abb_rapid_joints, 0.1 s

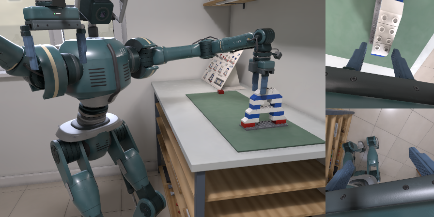R joints -7 129 42 111 -42 100 -137, 315 -272 1194, 0 0 -100, 0 -100 0, 110. L joints 97 62 -85 75 -90 102 68, 502 444 1007, -1 0 -100, 82 -58 -1, 50. Torso joints 358. Base. Camera 921 -542 1266, -67 68 -31, 72 69 -4
T_ROB_R: MoveAbsJ [-7.2,128.9,42.1,110.7,-41.9,100.1,-137.2], vmax, fine, tool0;
T_ROB_R: g_MoveTo 110.0;
T_ROB_L: MoveAbsJ [97.1,61.7,-85.1,75.1,-89.7,102.1,68.2], vmax, fine, tool0;
T_ROB_L: g_MoveTo 49.7;
Set_torso [358.1];
Set_base [0.0,0.0,0.0];

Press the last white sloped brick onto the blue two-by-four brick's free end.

T_ROB_R: MoveAbsJ [-7.2,128.8,42.1,110.8,-41.9,100.1,-137.1], vmax, fine, tool0;
T_ROB_L: MoveAbsJ [98.7,63.0,-84.1,79.2,-88.6,104.6,71.3], vmax, fine, tool0;
Set_base [-0.1,0.1,0.0];
